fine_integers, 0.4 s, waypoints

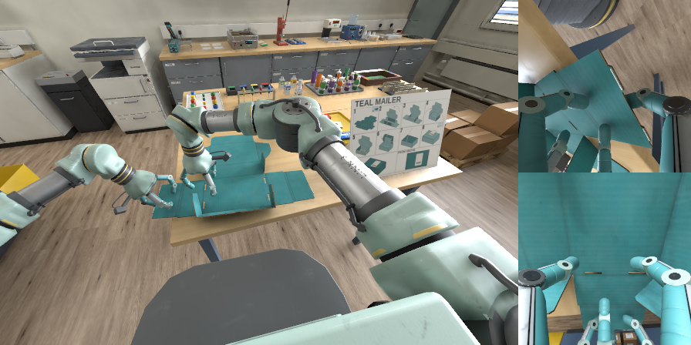R 530 94 43, 0 0 -100, -85 53 0, 80, tips 0 -48 147, 41 24 147, -41 24 147. L 515 227 1, -2 -47 -88, 3 88 -47, 46, tips 0 31 132, 26 -16 133, -27 -16 133. Base. Head -11 46. Camera 106 -13 512, 68 -14 -72, -19 -98 0
52984,9362,4299,15149,-27495,25,7973,0,-4798,14672,4146,2421,14653,-4127,2374,14650,51496,22737,134,-507,-30387,7535,4614,0,3138,13231,2642,-1559,13267,-2700,-1555,13251,0,0,0,-1950,7988

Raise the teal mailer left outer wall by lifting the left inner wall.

52902,9426,434,15147,-27526,19,7958,0,-4808,14669,4068,2388,14623,-4078,2351,14630,51430,22803,164,-508,-30383,7561,4610,0,3097,13267,2659,-1589,13245,-2680,-1546,13201,3,-4,3,-1950,7988
